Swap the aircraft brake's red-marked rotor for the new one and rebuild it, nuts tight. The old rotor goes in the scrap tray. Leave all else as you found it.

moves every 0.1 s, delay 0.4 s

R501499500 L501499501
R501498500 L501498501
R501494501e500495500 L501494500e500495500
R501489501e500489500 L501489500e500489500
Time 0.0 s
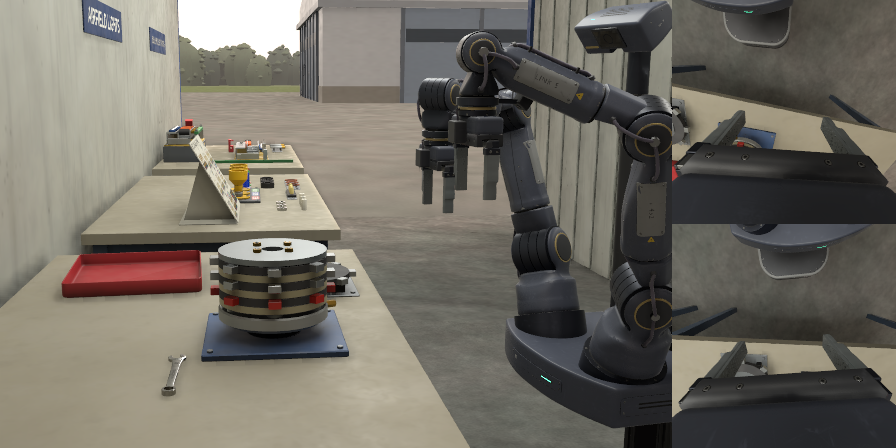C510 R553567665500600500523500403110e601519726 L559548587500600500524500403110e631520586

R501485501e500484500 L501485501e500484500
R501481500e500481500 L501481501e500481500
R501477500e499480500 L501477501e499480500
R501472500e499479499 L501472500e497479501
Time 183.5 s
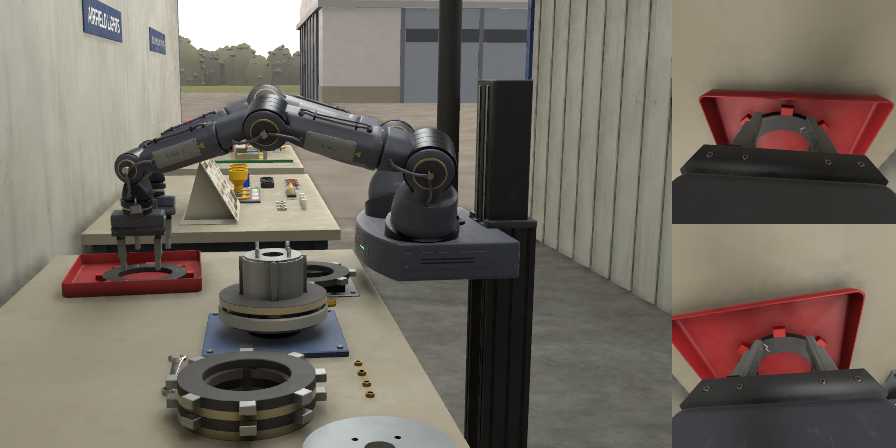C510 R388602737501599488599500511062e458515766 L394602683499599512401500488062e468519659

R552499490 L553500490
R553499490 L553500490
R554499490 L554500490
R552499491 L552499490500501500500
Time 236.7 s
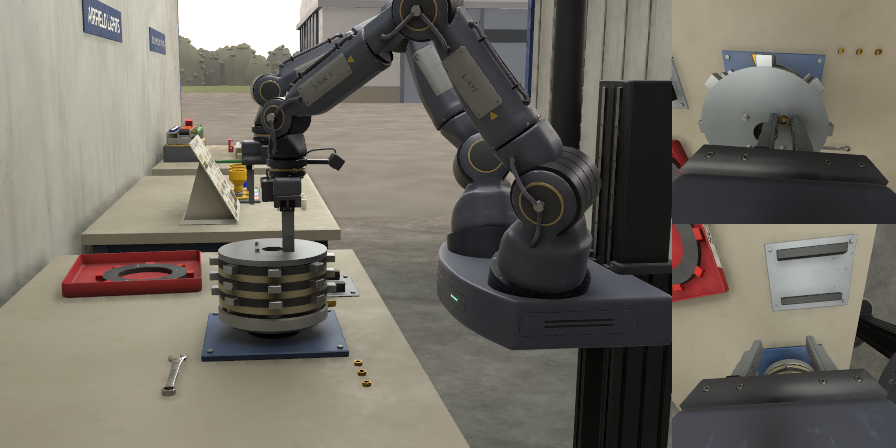C510 R465565668500600500599500510062e535472682 L479575600501600500516500401019e536473566

L501500499500444500500
L501499499500444500500
L501499499499444500500
L501499500499443500500
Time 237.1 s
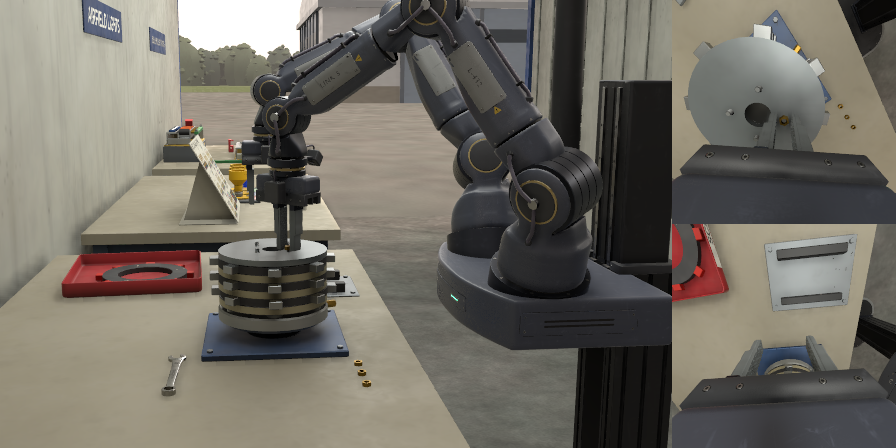C510 R465565668500600500599500510062e535472682 L479575600500600501586500449019e540473574

L502500500500456501490
L501500499500479501500
L501499498500495500500
hold
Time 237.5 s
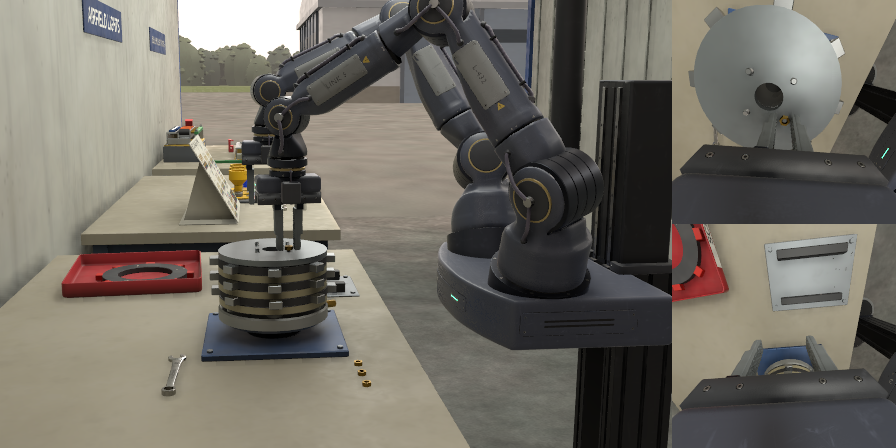C510 R465565668500600500599500510062e535472682 L479575600500600500595500533019e543474583

hold
L501500499500500500495
hold
hold
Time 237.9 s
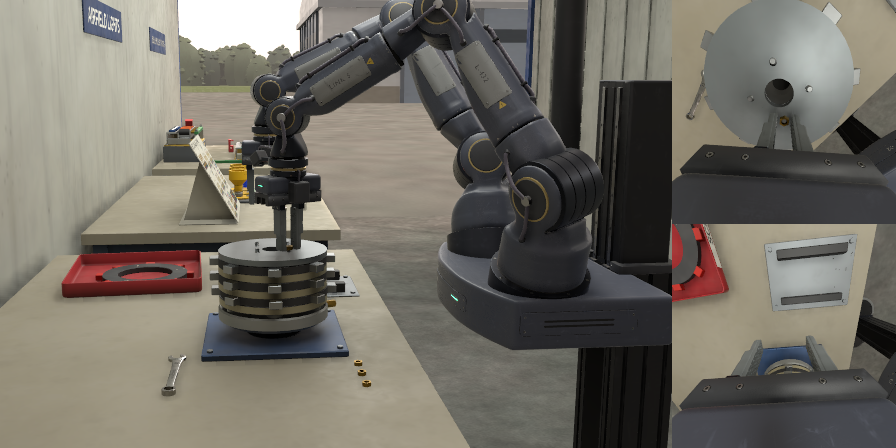C510 R465565668500600500599500510062e535472682 L479575600500600500581500559013e545475588

L501500499500513500504
L501500499500536500500
L501500499500552500500
L501500499500557500500
L501500499501556500500
L501500499501556500500
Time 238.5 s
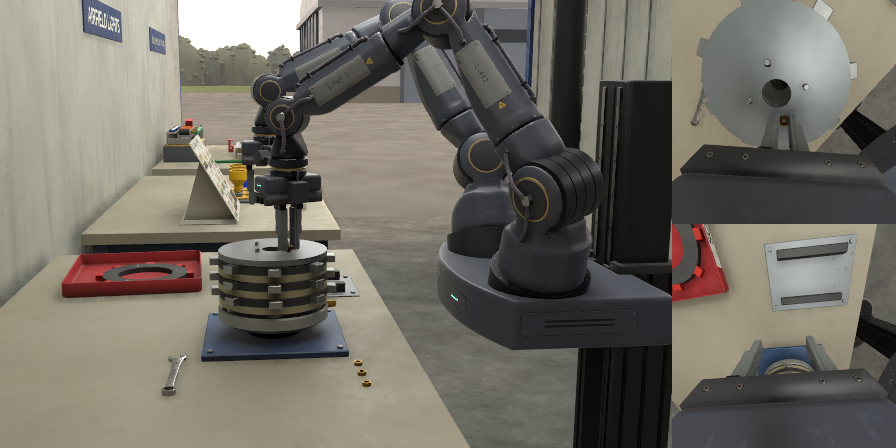C510 R465565668500600500599500510062e535472682 L479575600500600500589500546012e545474587

L501500499500558500500
L501500499500558500500
L501500499500557500500
L501500499500557500500
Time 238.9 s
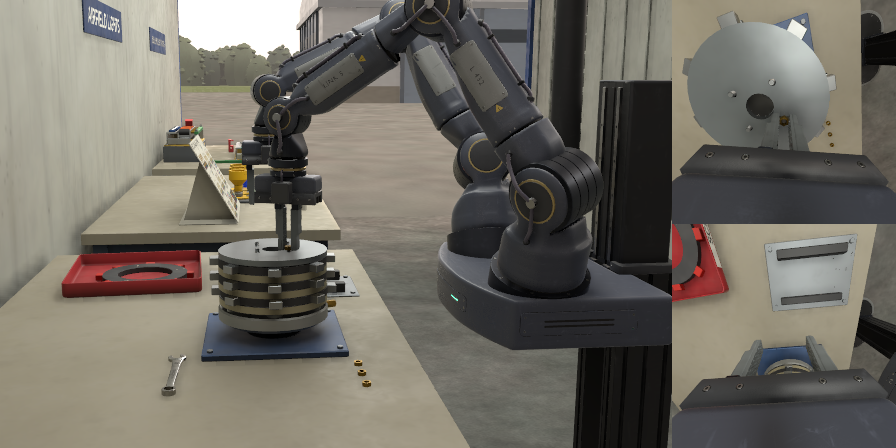C510 R465565668500600500599500510062e535472682 L479575600500600500593500463012e541473578

L501500499500557500500
L501500499500558500500
L501500499500556500500
L501500499500558500500
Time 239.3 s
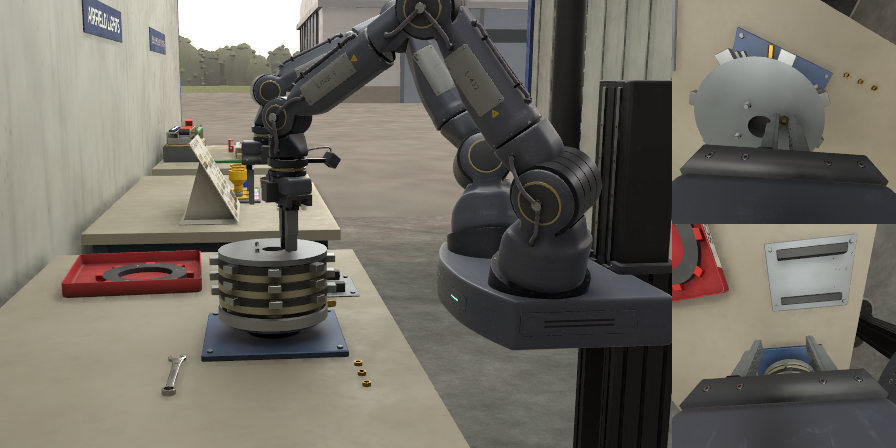C510 R465565668500600500599500510062e535472682 L479575600500600500531500405012e537473569

L501500499500557500500
L501500499500556500500
L501500499500558500500
L501500499500558500500
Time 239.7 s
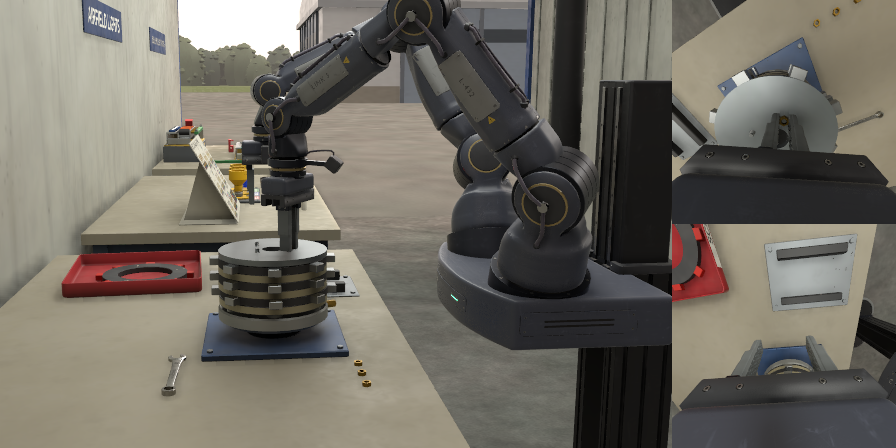C510 R465565668500600500599500510062e535472682 L479575600500600500447500415012e534474561

L501500499500557500500
L501500499500556500500
L501500499500557500500
L501500499500558500500
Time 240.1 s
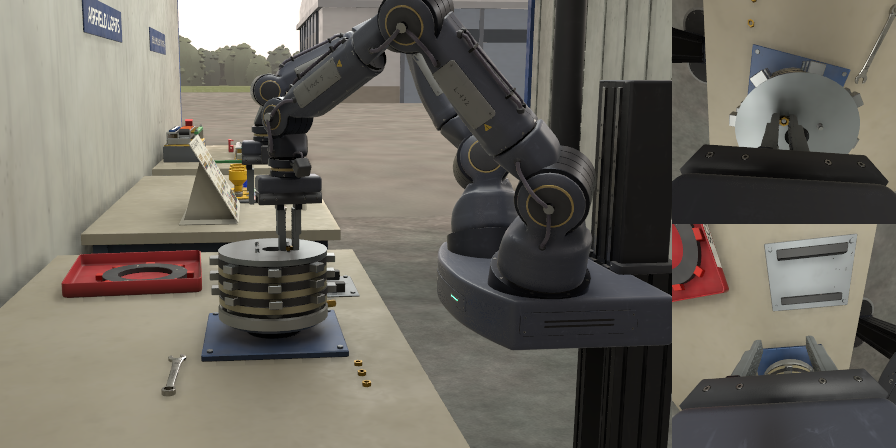C510 R465565668500600500599500510062e535472682 L479575600500600499401500487012e530477554

L501500499500556500500
L501500499500556500500
L501500499500544500510
L501500499500521500507
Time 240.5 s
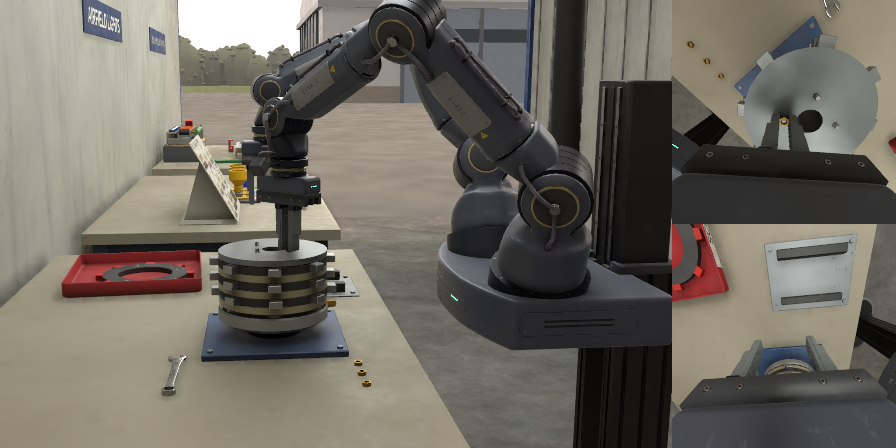C510 R465565668500600500599500510062e535472682 L479575600500600500426500568012e527480548

L501500499500505500500
hold
hold
hold
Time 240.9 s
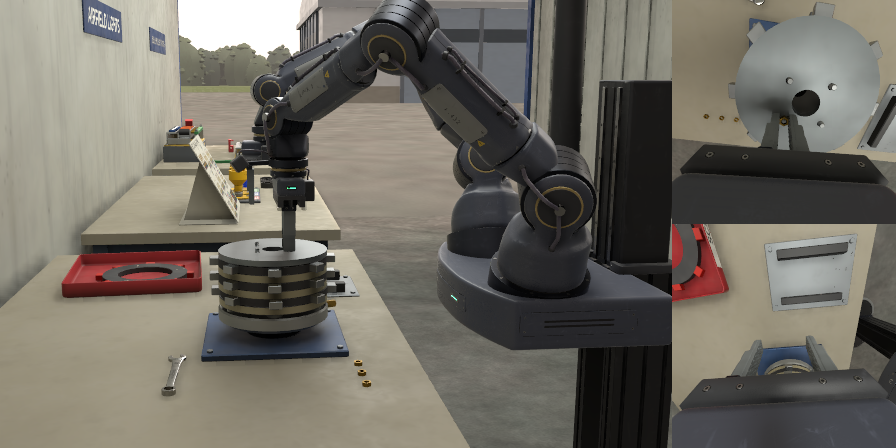C510 R465565668500600500599500510062e535472682 L479575600500600500488500599012e523484543

L501499500500487500500
L501499500500464500500
L501499500500448500500
L502499500500443500500
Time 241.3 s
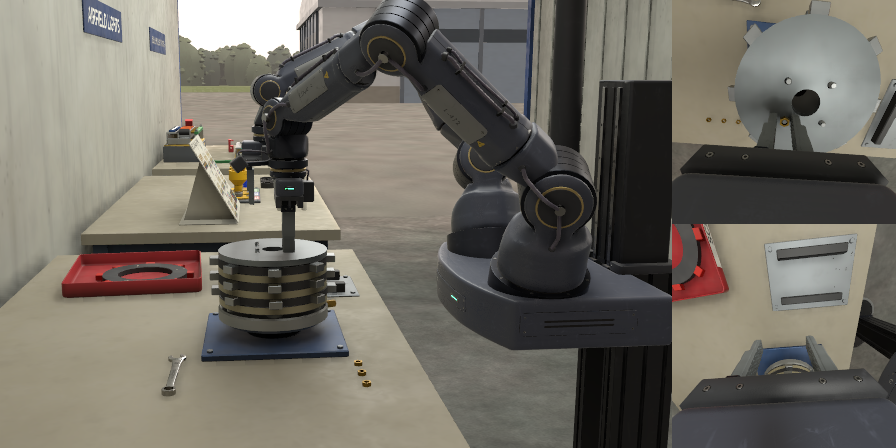C510 R465565668500600500599500510062e535472682 L479575599500600500489500599019e523484543

L502499499500443500500
L501499499500444500500
L501499499500443500500
L501499500500442500500
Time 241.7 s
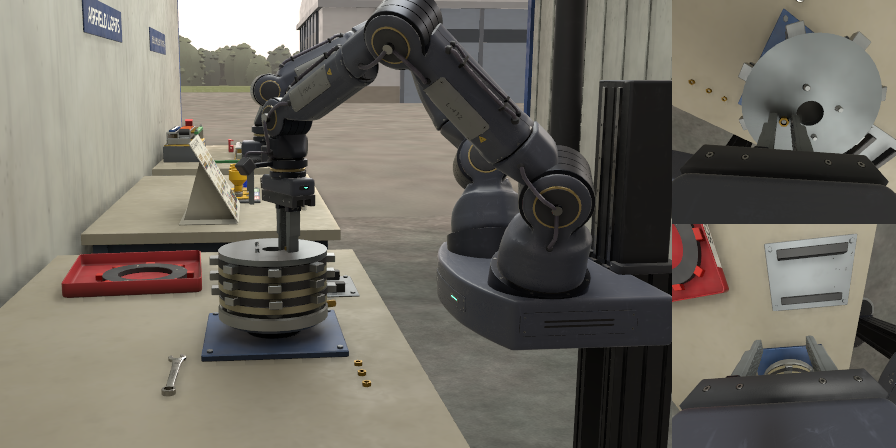C510 R465565668500600500599500510062e535472682 L479575600500600500437500577019e525482546

L501499500500443500500
L501499500500443500500e509493519
L501499499500443500500
L501499499499443500500
